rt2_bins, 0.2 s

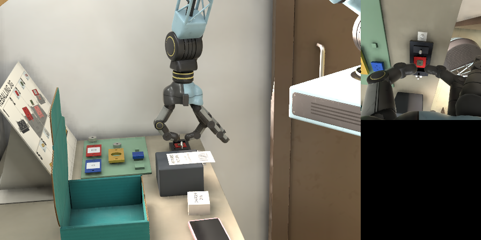R 527 272 44, 2 4 -100, -55 -84 -5, 16, tips 0 -21 158, 30 124 157, 0 18 160, -30 122 160. Camera -705 1350 642, 72 -62 -31, -66 -75 -3

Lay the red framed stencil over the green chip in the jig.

0 132 132 135 127 128 128 213 128 123 128 128 128 127 128 133 128 128 128 128
